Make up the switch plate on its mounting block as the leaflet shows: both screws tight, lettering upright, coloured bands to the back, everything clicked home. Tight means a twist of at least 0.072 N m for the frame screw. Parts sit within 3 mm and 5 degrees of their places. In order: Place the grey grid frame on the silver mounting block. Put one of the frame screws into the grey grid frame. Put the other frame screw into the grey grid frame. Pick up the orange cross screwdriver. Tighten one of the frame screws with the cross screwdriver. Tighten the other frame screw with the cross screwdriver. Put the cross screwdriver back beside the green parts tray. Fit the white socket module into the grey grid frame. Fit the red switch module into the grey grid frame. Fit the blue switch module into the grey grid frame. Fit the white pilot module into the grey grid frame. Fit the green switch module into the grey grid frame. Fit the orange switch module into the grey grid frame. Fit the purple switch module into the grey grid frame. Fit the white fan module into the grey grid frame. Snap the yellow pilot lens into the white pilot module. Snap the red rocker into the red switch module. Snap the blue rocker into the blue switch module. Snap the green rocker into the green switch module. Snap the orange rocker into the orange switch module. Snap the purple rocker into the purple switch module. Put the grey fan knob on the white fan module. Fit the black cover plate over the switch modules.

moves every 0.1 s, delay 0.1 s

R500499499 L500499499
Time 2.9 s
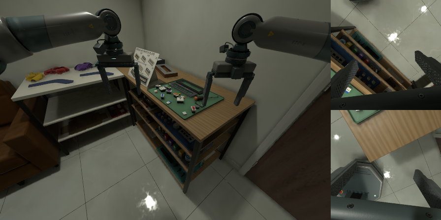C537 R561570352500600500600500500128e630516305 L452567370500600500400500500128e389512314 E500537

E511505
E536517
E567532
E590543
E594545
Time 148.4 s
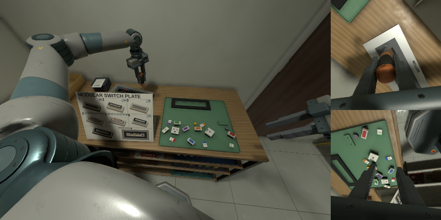C550 R602599305462590519455500411046e663540215 L460619414500600500435501424033e398544355 E527550

hold
L500497499
L500488499
L502477497
L513467489499498498500
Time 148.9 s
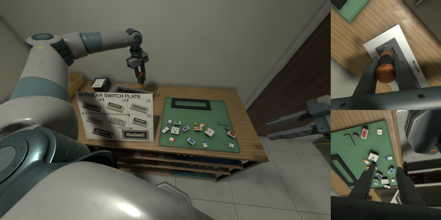C550 R602599305462590519455500411046e663540214 L460618414500600500435501424033e398544354 E527550

L527463478497497495500e505485501
L545470464495495491500e508487503
L559480453493495489500
L568490446492494487500
L571494444492494487500
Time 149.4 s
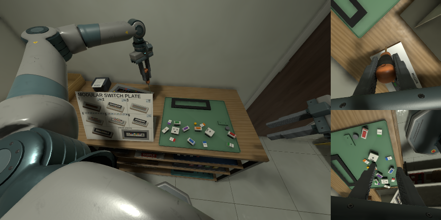C550 R602599305462590519455500411046e663540215 L474607403509600496439502421033e399539355 E527550

L572497443491493486500
L573497442491493486500e517507509
L573498442491493486500e520506510
L573497442491494486500e524505511
L573498441490494486500e527508512
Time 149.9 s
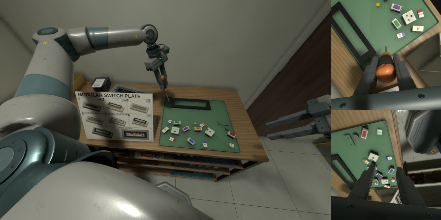C550 R602599305462590519455500411046e663540215 L502606382527596487447504416033e404541357 E527550

L573497442490494487500e528508512
L573497442489494487500e533510513
R498499500 L573497442489494487500e535512513
R492498506501500502500 L573497442489494487500e539511513
R483498515502500504500 L572498443490494487500
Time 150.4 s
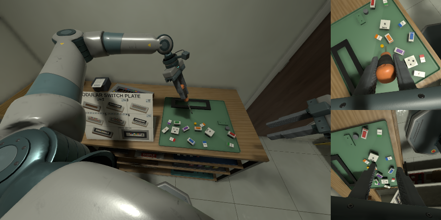C550 R602599306462590519455500411046e663540215 L530605361543587478454500411033e415543362 E527550

R469498528504500508500 L570504445490494487500
R456498540507500512500 L564511449490495488500
R445500549508500516500e494512544 L548519461492496490500
R439503553509500517500 L530523476494498492500
R437512552509500518500 L514519488
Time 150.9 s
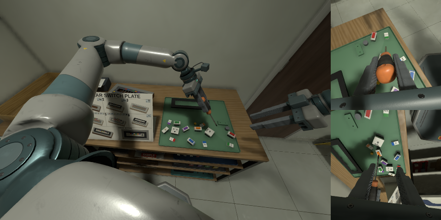C550 R588599318450583525456500410046e662542225 L555609342557577471460496409033e430549366 E527550

R436521547509500516500
R443530538507501512500
R452534529
R463533520
R470529514
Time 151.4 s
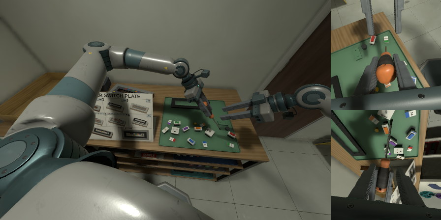C550 R567608334437571531455500411046e658551242 L557613340560575470460495408033e432554366 E527550

R476525511501500501500e489511525
R480521509e491510520
R485515506
R490510504
hold
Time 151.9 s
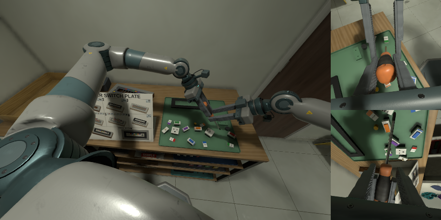C550 R559617339436570532455500410046e654556251 L557613340560575470460495408033e433554366 E527550

R497502500500500500460
R499500499500500500460
R499499499500500500468
L500499499
hold
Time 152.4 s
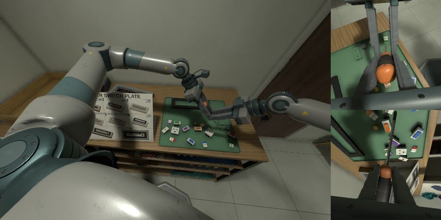C550 R558618339436570532455500411026e653557252 L557613340559575470460495409033e433554366 E527550

hold
hold
hold
L500499499500499500523
hold
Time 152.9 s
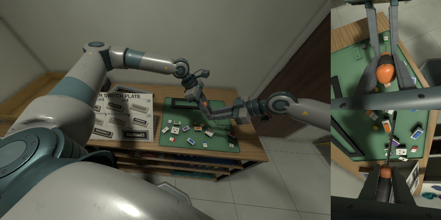C550 R558618339436570532455500411026e653557252 L557613340560575470460495408047e433554366 E527550

hold
hold
L496496500
L492490503
L483479507
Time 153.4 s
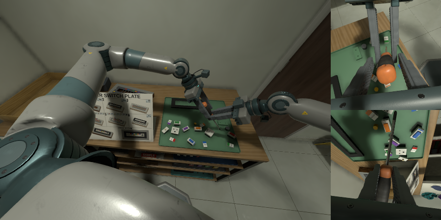C550 R558618339436570532455500411026e653557252 L557613340560575470461495408056e432554366 E527550

Re499502502 L473466512e474483495
L465456516
L461451518
R503500503502497497500 L463454517
R510503511504493492500 L470462514
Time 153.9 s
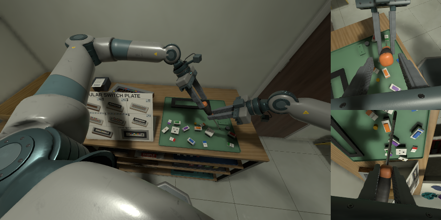C550 R558618339437571532456500410026e653556253 L545597346560575471461495408056e419546363 E527550

R522508526508484484500 L479474509
R535513542512473474500 L489485505
R546518554514462467500e469489553
R552521561514455463500e460488562
R555526563513450462500e452491566
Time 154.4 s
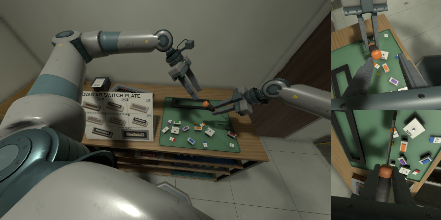C550 R569623353449582524487520403026e649555262 L540590349560575470461495408056e414544362 E527550

R555532562510447462500e443496569
R552541557506444464500
R548552551502443466500
R539563539499446469500
R528573525497452474500
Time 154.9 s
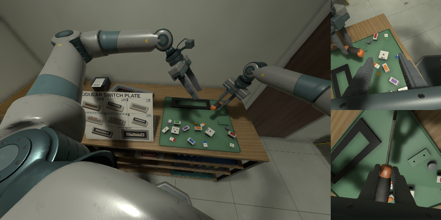C550 R589637375480598507563518425026e628554287 L539590349560575470461495408056e415544361 E527550

R518572512497464481500 L500499498
R510561504498478488500
R505545500
R503530498500496497500
R501517498
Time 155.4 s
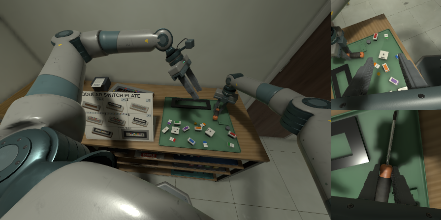C550 R594662380499600499589501454026e608568299 L539590349560575470461495408056e415544361 E527550

R500508498
hold
hold
hold
hold
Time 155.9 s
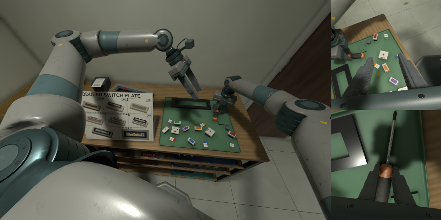C550 R595664381500600499589500455026e605570300 L539590349560574470461495408056e415544361 E527550

hold
hold
L501499499
hold
hold
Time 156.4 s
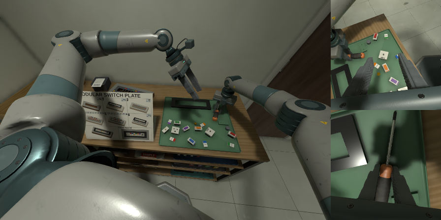C550 R595664381500600499589500455026e606570300 L540590349560574470461495408056e415544362 E527550

R500499498
hold
L501499498
L501499498
hold
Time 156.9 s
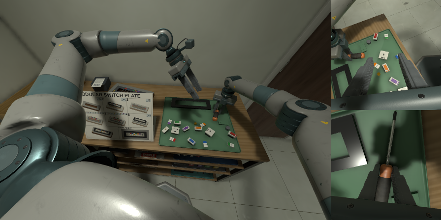C550 R595664380500600499589500455026e606570300 L540590349560574470461495408056e415544361 E527550

hold
hold
hold
R500499498500500500518 L496509496
R500497498 L491522493501500502500
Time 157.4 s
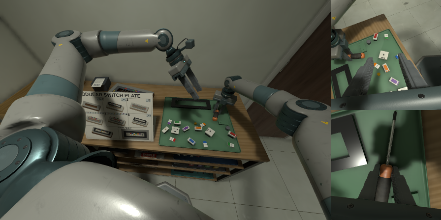C550 R595664380500600499589500455038e606570300 L540590349560574470461495408056e415544361 E527550

R500490498 L481543489503498509500
R500479498 L472560486505496517500
R500459498501502500500 L465575484508494525500e514498504
R501442496500505500500e514466496 L462582484510492529503
R505429488500510500500 L462585485512491531500e536500511
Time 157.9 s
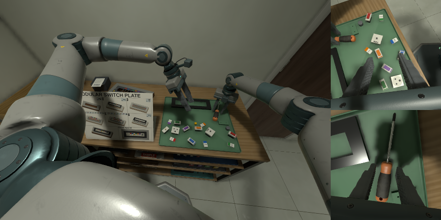C550 R595656380500600500589500454044e608566299 L531609345547585476465493406057e414545361 E527550

R510426477500514500500 L464584487512491532500
R518438458500518500500 L467585489513491531500
R525452442500519501500 L473582492513491529500
R531467430499520501500 L481569495511493523500
R534476423499519501500 L489553497508495516500e545523505
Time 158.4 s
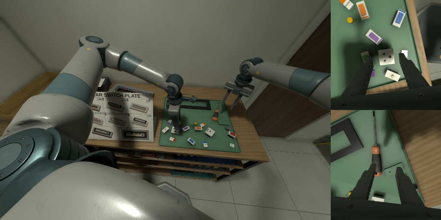C550 R600633368500600501578500437044e624550290 L518643341510599494479497402059e431550366 E527550

R534481420499519501500 L495532499e528515502
R534483419499519500500 L497516499503499504500e515508501
R533484419499520500500 Le508503500
R533485419499520501500
R534484420499520501500
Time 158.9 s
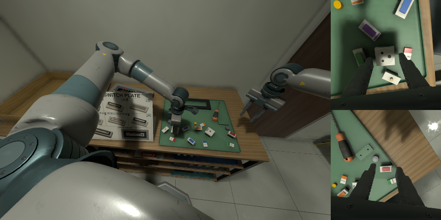C550 R613626339500600501559500420044e646541265 L516654341500600500483500402059e442555367 E527550

R534485420499520501500e533491423
R534485420499520500500
R534485420499520500500
R533484420499519500500
R534484420499519501500
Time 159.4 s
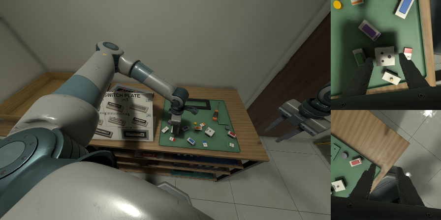C550 R626620309500600501536501407044e659538235 L516654341500600500483500402059e442555368 E527550

R533485420499519501500
R534485420499520500500
R533485420499520500500
R533484421499520500500
R532484423499519500500
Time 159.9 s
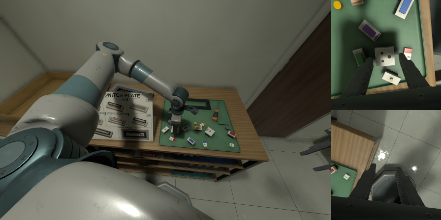C550 R640614279500600501511501401044e663541200 L516654341500600500483500402059e442555368 E527550

R531485427499518500500
R526488438499515500500
R519491452499511500500
R511494470
hold
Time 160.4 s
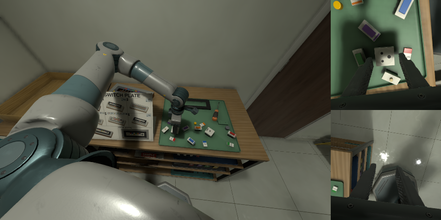C550 R651609255499600501490501400044e657548171 L516654341500600500483500402059e442555368 E527550

hold
hold
hold
hold
hold
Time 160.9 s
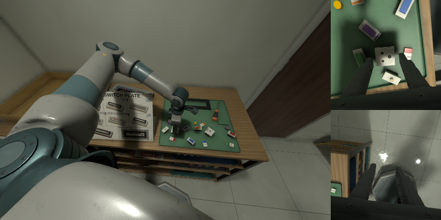C550 R652609253500600501489501401044e656549167 L516654341500600500483500402059e442555368 E527550

hold
L498500500
R498498500 L497500500
hold
R498498500
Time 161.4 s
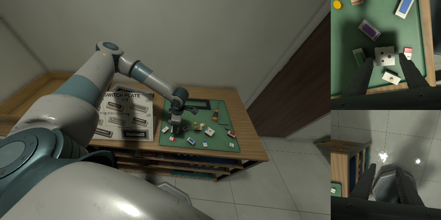C550 R652609253500600501489500401044e656549168 L516654341500600500483500402059e441555368 E527550

L498499500
hold
hold
L499504501500502500500
L500509501500505500500
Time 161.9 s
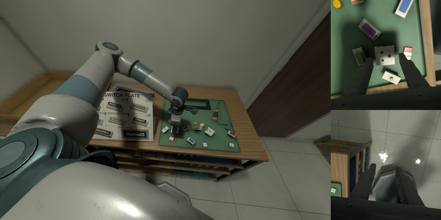C550 R652609253500600501489500401044e656549168 L515654342500600500482500402059e441555368 E527550

L500514501500506499500
L500516501
L499513500
L499509500500501500500
hold
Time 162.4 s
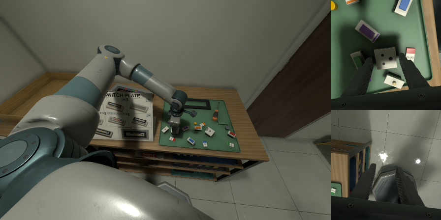C550 R652609253500600501489500401044e656549168 L516659342500600500477500403059e441558368 E527550

hold
hold
L499500500500500500460
L499500500500500500460
L499500500500500500460
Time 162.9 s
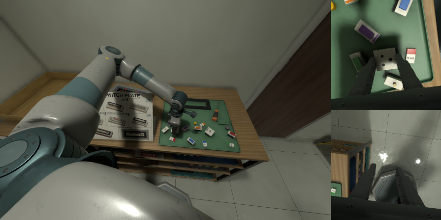C550 R652609253500600501489500401044e656549168 L516660342500600500477500403045e442559368 E527550

L499499499500500499490
L499499499500500499490
L499499499500500499490
hold
hold
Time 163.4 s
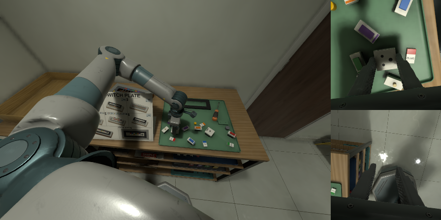C550 R652609253500600501489500401044e656549168 L516660342500600500477500403045e442559368 E527550

hold
hold
L498489500
L498477501500498500500e498483501
L497457507500489500500
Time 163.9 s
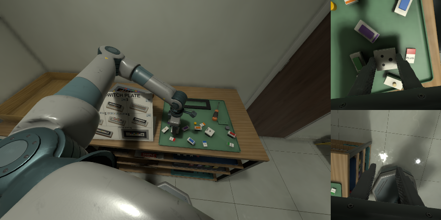C550 R652609253500600501489500401044e656549168 L516659342500600500477500403045e441559368 E527550

L496445517500478500500
L492446537500467500500
L488457556500459501500
L484473572500455500500e473484496
Re501498503 L482485580500453500500
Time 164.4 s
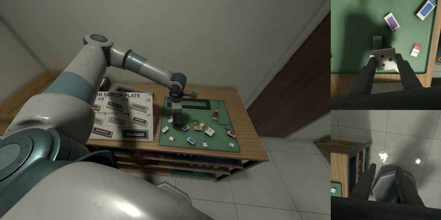C550 R652609253500600501489501401044e656549168 L513641354500600500512500401045e435548368 E527550

L476494582500453500500e478498496
L468498580501453500500e476503495
L457498575501453500500e471500493
Re501501503 L446498567501452500500
L435499558501452500500
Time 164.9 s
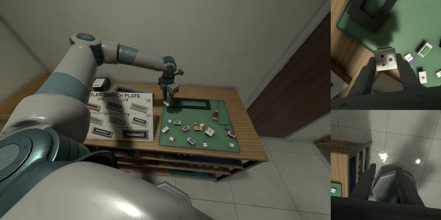C550 R652609253500600501489501401044e656549167 L503639384500600499569499427045e424547365 E527550

L428498550501453500500
L423500543501453501500
L420500538501453501500
L420499536501453501500
L419499535500453500500
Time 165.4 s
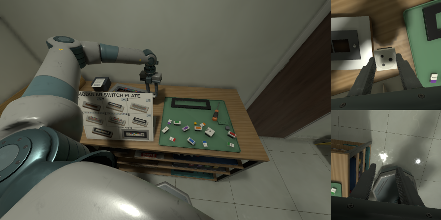C550 R652609253500600501489501401044e656549167 L475639403500600500598500483045e408548360 E527550

L419499535500453500500
L419499535500453500500e472501484
L419499535501453501500
L419499535501453501500
L419499535501453501500
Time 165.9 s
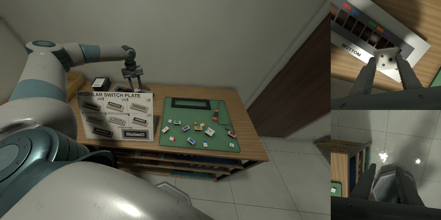C550 R652609253500600501489500401044e657549167 L444639417500600499590500545045e394549353 E527550

L420500535500453501500
L422501534500454501500
L426504532500456501500
L442509525501466501500
L460513517501476501500
